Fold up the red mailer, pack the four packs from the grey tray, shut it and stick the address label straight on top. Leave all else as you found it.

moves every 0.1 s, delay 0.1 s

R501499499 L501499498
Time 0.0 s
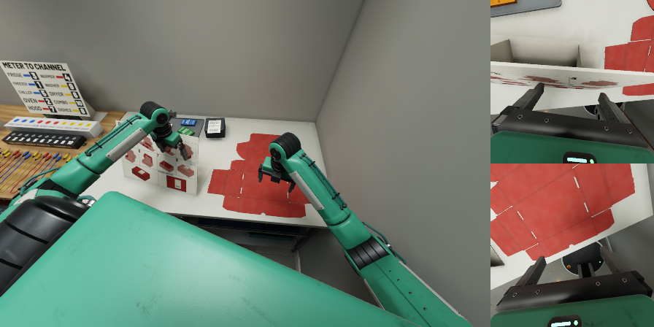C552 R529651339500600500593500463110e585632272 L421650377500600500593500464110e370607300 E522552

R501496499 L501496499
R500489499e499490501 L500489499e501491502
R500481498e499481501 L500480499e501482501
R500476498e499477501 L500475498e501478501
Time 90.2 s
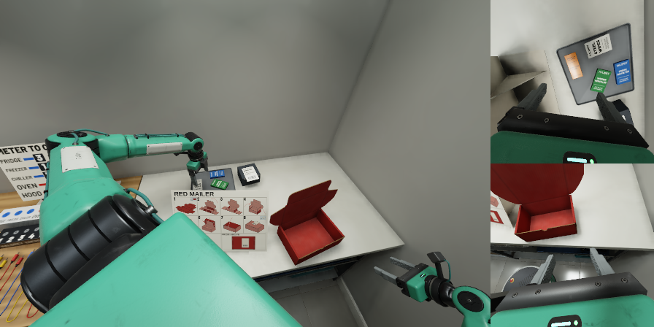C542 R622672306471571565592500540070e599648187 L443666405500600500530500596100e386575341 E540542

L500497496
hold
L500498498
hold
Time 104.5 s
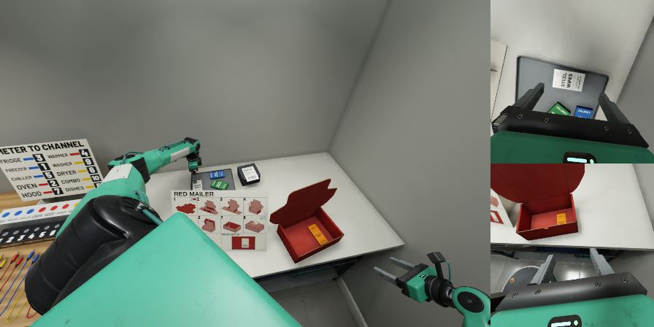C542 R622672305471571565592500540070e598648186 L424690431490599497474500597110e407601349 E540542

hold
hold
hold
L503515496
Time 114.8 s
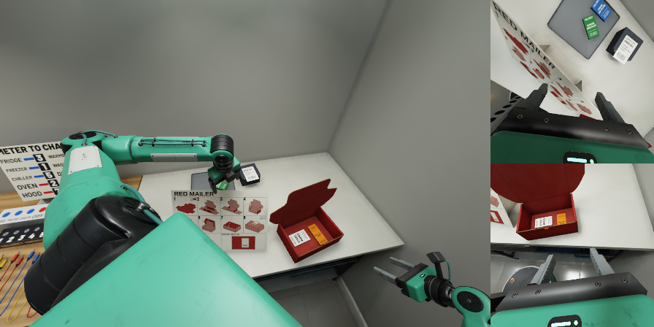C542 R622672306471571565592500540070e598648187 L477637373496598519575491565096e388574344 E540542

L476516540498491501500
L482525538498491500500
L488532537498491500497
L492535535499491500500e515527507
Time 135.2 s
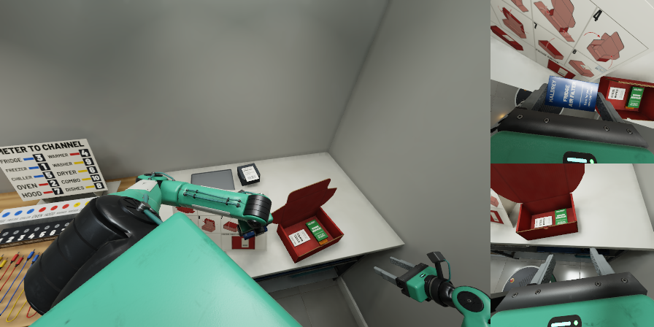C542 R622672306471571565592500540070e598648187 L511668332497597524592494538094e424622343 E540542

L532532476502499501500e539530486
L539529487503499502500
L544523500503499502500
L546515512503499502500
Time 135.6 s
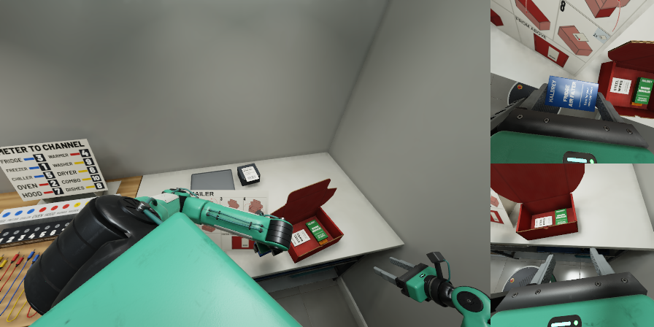C542 R622672306471571565592500540070e598648187 L528681327493596528592495539094e443634338 E540542

L545509521503500503500e547503501
L544505526504500503500e547497504
L543503528504500503500e546495504
L543502529504500503500e545494502
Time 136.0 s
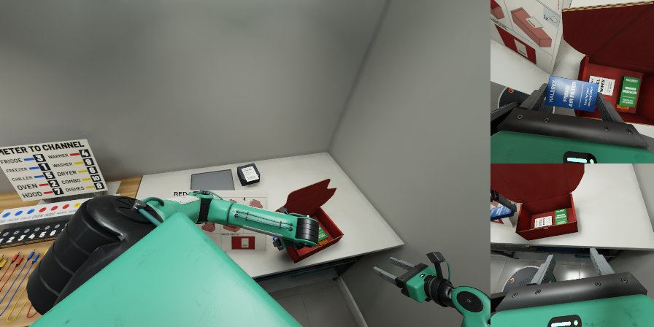C542 R621672306471571565592500540070e598648187 L547685337488594533592498539094e463634339 E540542

L543504529503499503500e545492500
L537514525503499502500e540494496
L529527519503500501500e533498491
L515540510e521504487
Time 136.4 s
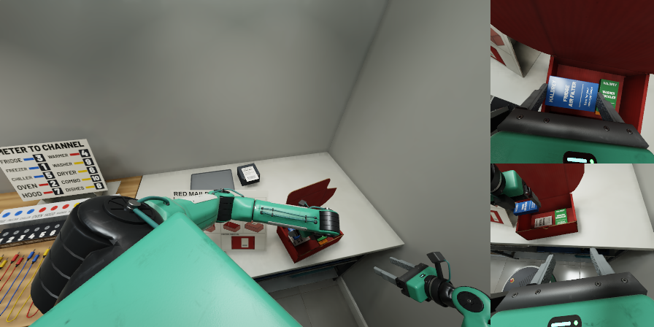C542 R621672305471571565592501540070e597648187 L562690348483592536591501541094e477632338 E540542

L504546503e511508485
L498544500e506509486
L497534499e506507489
L498519499e504504494
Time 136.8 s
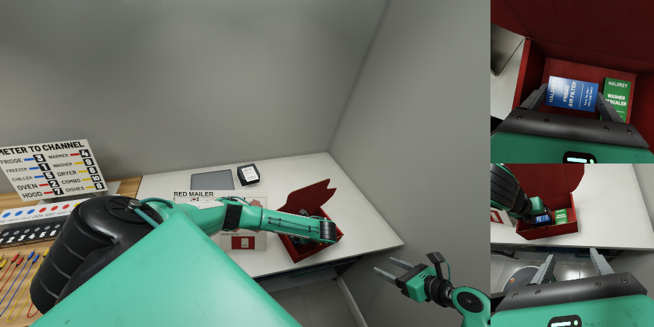C542 R621672305471571565592500540070e598648187 L565709350483591537592500540094e484635332 E540542

L498505500500500500500e502502498
hold
hold
L499499500500500500500
hold
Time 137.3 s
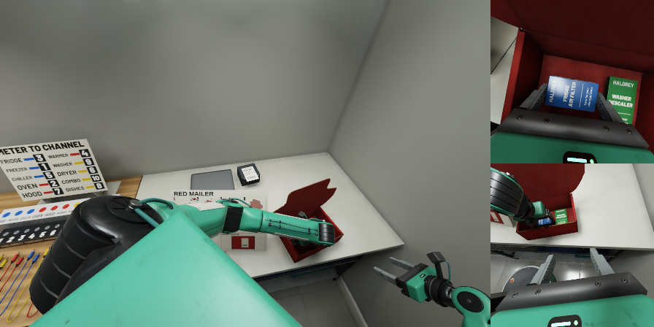C542 R621672306471571565592501540070e598648187 L565711350484591537592500540094e484636331 E540542

hold
hold
R504497478497503500496 L498500500500500500510
R509496457494506500491 L498496500
R512495449494507500500 L498478498499500500500
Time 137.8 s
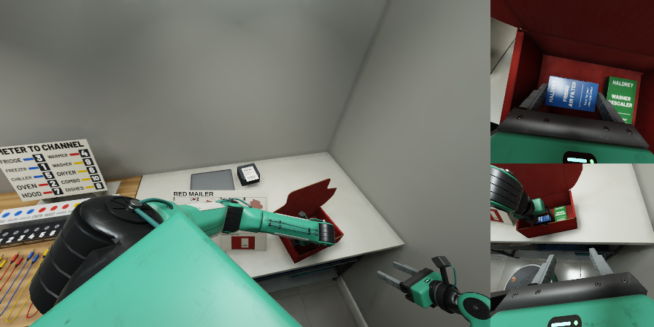C542 R624671296474573563593502536061e598647179 L565710349484591537592500540104e484636331 E540542

R512495449494507501496 L500457496497500499500
R511495450493507501500e500491465 L501448493497501499500e495489515
R511495452493507501496e498490467 L502450488497504499494e498489514
R511495452493507501500e499488466 L506461476497509498500e501493507
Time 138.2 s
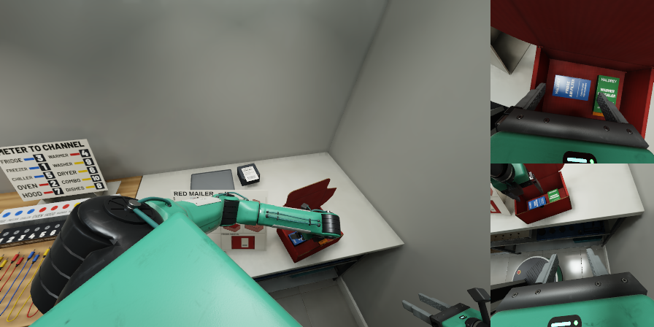C542 R630669275480579558597506525053e598643162 L566691346487593534593500537103e481632337 E540542

R512495450493507501495e499486466 L510472463498515497489e504498501
R512496449493507501500 L512479455498518497500e507500497
R511496450493507501496 L513482453498518497495e509501495
R511495451493507501500 L513484454498518497500e511501494
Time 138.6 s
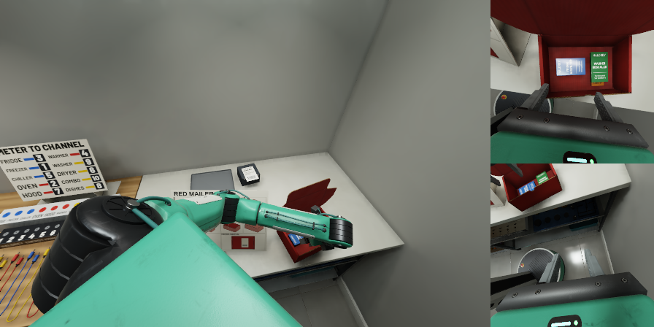C542 R635668253485584552599510513044e596636146 L571680329499594533599496514087e483632337 E540542

R510495454494506501500 L513485454498519497495e513500494
R505497472496504501500 L512485455498519497500e514499494
R501499491 L512484454498519496494e515499493
L512484455498518496500e516499492
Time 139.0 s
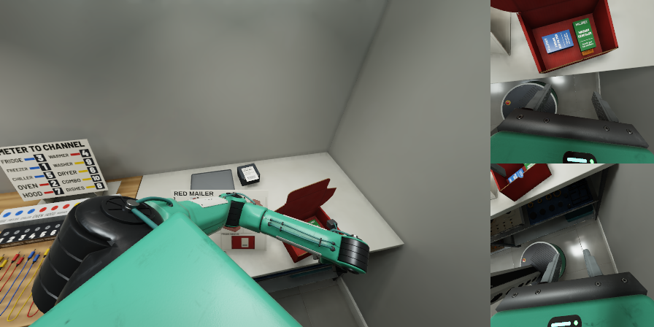C542 R639667241487587547599512506044e594632139 L578674309513595529599491485076e488632335 E540542

L513484454498518497495e519498491
L513483453498518497500
L512483453498518496494
L511484453498519496500
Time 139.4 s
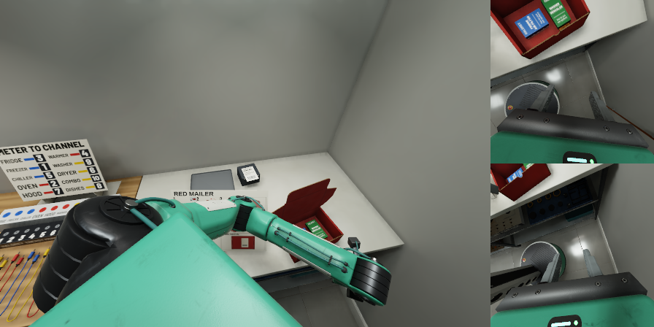C542 R639667241487587547599512506044e594632138 L584667288524595521590486459065e496631330 E540542

L511484454498519497495e522495489
L512484454498518497500e524493488
L511484456498517497500e522494487
L506490473499511498500e513497492
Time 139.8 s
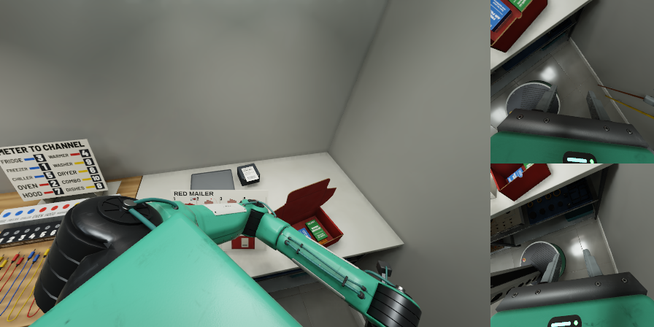C542 R639667241487587547599512506044e594632139 L589662271532594512577482439060e504630326 E540542

L501496491
L498499500
hold
L498499500
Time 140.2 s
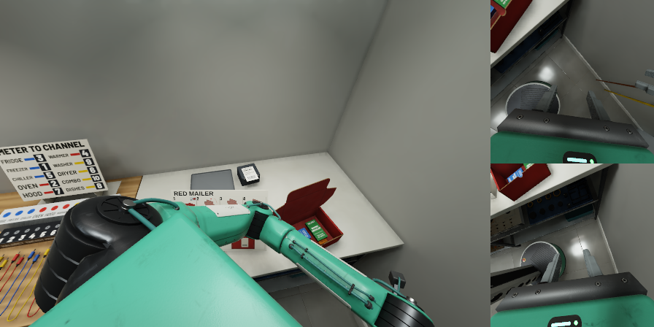C542 R639667241487587547599512506044e594632139 L591660266534594510573480434060e507629324 E540542

hold
R498499499 L498499500
L497500501
hold
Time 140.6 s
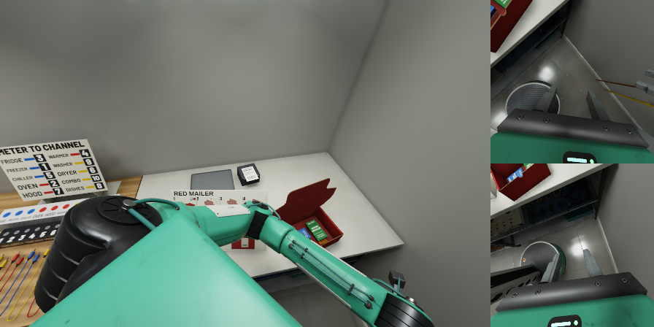C542 R638667241487587547599512506044e594632139 L590660267534594510573480434060e507629324 E540542

hold
hold
hold
B500499502
B502496509
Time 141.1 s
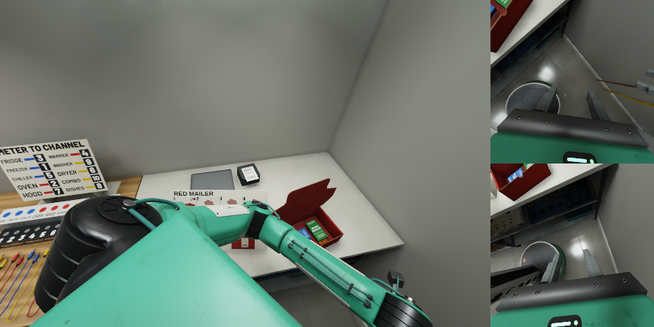C542 R638667241487587547599512506044e594632138 L590660267534594510573480434060e507629324 E540542

B504492519
B506487530
B508483539
B510479548
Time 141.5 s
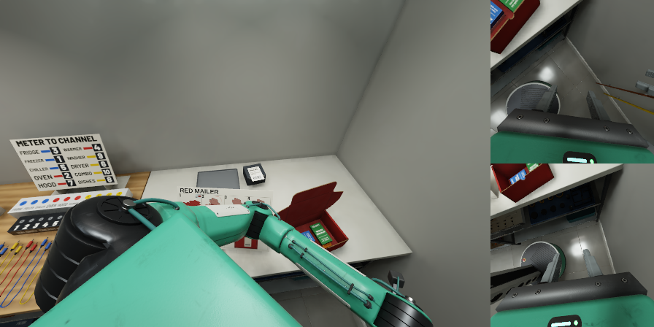C542 R639667241487587547599512506044e595632139 L591660267534594510573480434060e507629324 E540542

B512476556
R498498500 B514473563
L498499500 B515471569
B516469574
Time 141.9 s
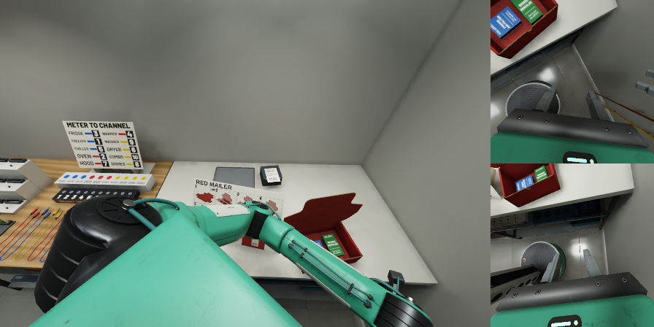C542 R639667241487587547599512506044e595632139 L590660267534594510573480434060e507629324 E540542

B517467577
B517466579
B518466581
B517467579
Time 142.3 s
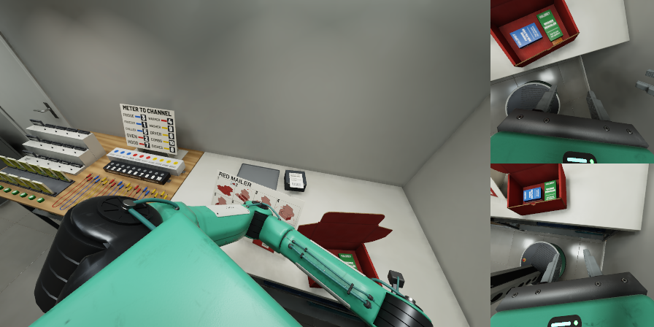C542 R638667241487587547599512506044e590632136 L590660267534594510573480434060e508629324 E540542

B517468577
B516469573
B515471569
B514473564
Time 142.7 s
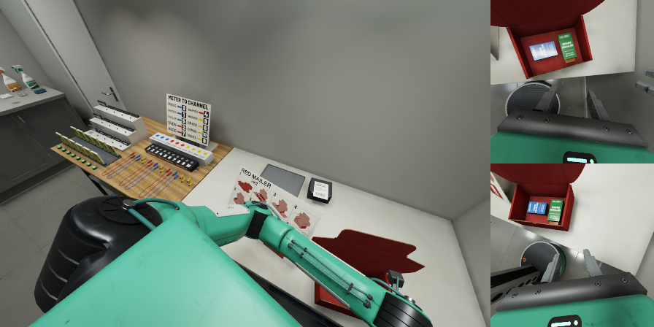C542 R638667241487587547599512506044e594632139 L590660267534594510573480434060e506629324 E540542

B512476555
B510479548
B508483540
B506487530
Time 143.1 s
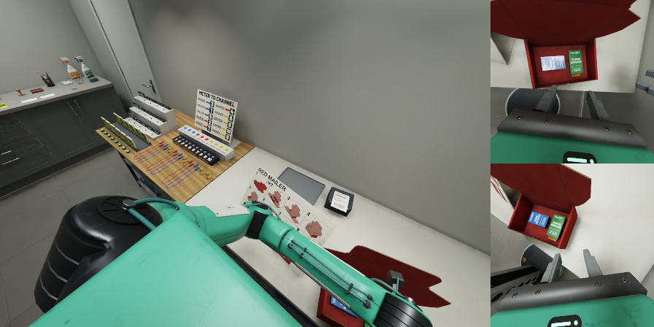C542 R638667241486587547599512506044e594632139 L590660267534594510573480434060e506629324 E540542

B504491520
B502496510
hold
hold
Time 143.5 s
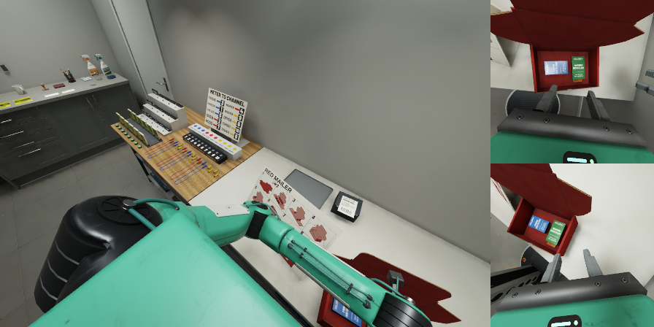C542 R638667241487587547599512506044e594632138 L590660266534594510573480434060e506629324 E540542

hold
hold
hold
E490501
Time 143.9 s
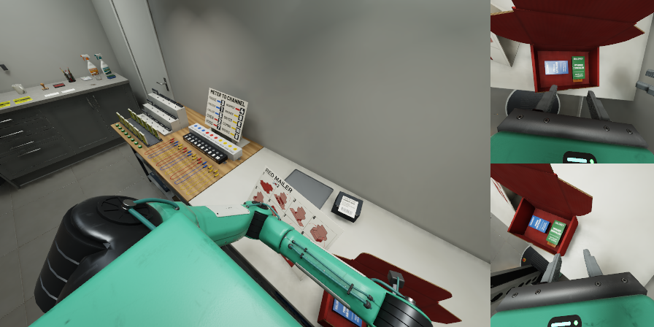C542 R638667241487587547599512506044e594632139 L590660266534594510573480434060e507629324 E540542

E467505
E436509
E404513
E377517
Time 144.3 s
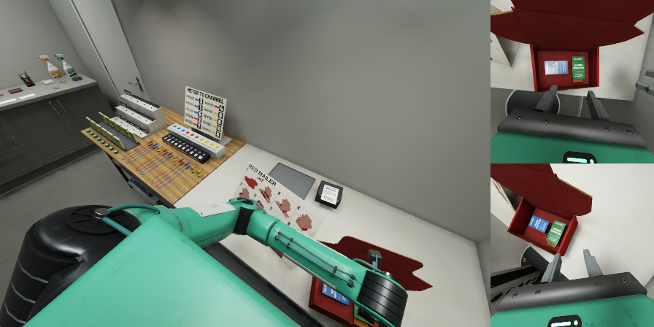C544 R632666271477587543595512528044e612631162 L580659286531594517585480452060e486628323 E527544

E359520
E350521
E353520
E368518
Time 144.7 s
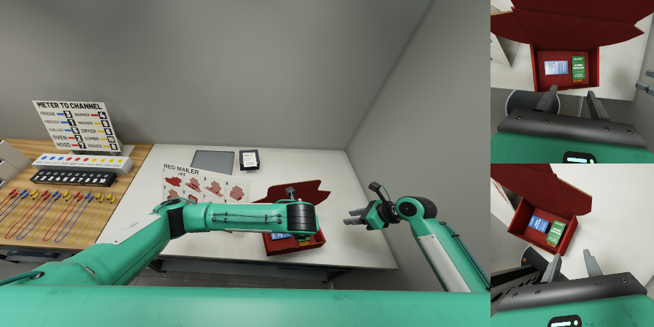C549 R583664341456587521561512579044e631629240 L532658322515594532597480511060e434626297 E492549

E392515
E424511
hold
hold
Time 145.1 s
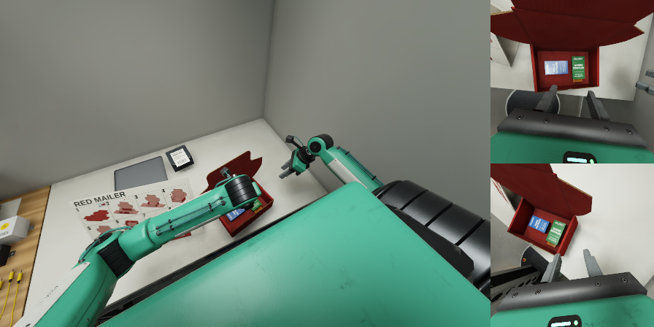C552 R535663365451587503526512596044e617628290 L495657327502594535586480547060e413625267 E469552

hold
hold
hold
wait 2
R494497505500493502500 L500494501498506501494
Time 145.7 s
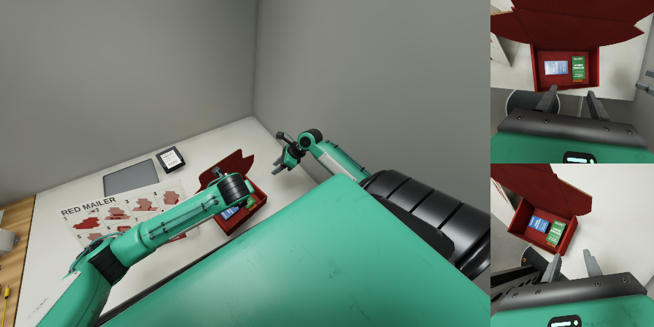C552 R532663365451587502524512596044e616628292 L493657327501594535585480549060e413625265 E468553

R489496512500486505500 L499489503496511502488
R488496515500483506500 L499488505496513503500
R488497515500483506500 L499489505496514503493
R488496514501483505500 L499487504496514502500
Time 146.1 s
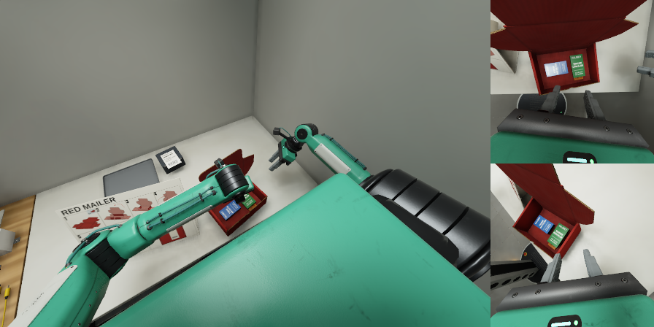C552 R527662372445583489500513599044e612627303 L493652330503596529593486533041e412620270 E468553

R488495513501483505500 L500487503496514502494
R488495512500483505500 L499487504496513503500
R488496513500483506500 L499488505495513503494
R489496515500483506500 L499488504495513503500
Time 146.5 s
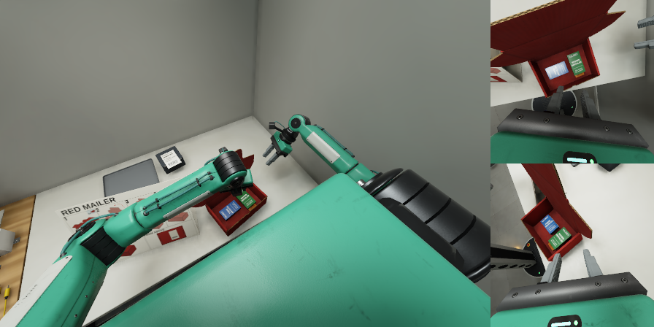C552 R522661378443578475473512596044e605626315 L493647332505598521599492514029e412614275 E468553

R489496514501484505497 L499488504496514503494
R489496514501484505497 L499487504496514502500
R489496513500483506500 L498487504496513502494
R488497513500483506500 L498488504496513503500
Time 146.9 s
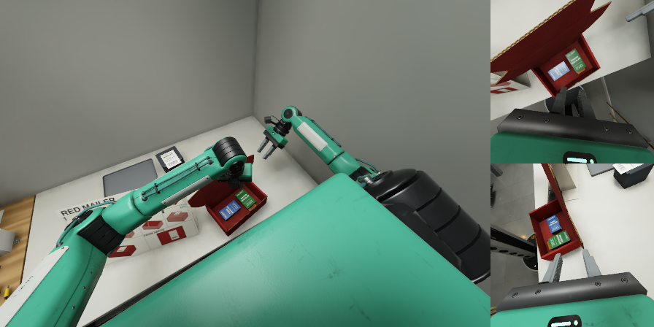C552 R517660385445573460449508585041e594625326 L492642334505599514600496494017e412608280 E468553

R487500510501484505500 L498488505495513503494e503482512
R484507501501488503500 L498488506496513502500
R482514492500493502500 L497488506496514502497
R483518486500497501500 L497488507496514503500
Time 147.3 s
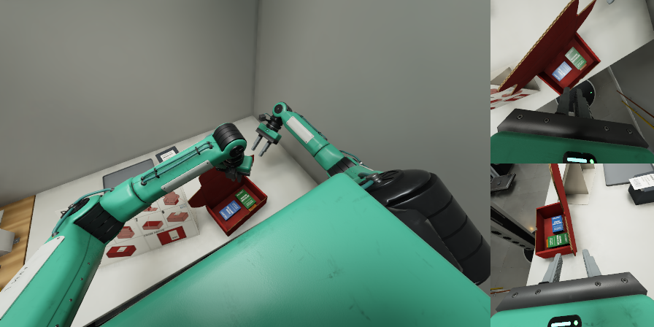C552 R511663386449570450433505574041e585625332 L492637337504600506597498474006e414601284 E468553

R485516486 L496489509497514503494
R491511490 L495491511497514502500
R496505494501500500460 L493492515497514502500
R498501497 L491493519498514501500
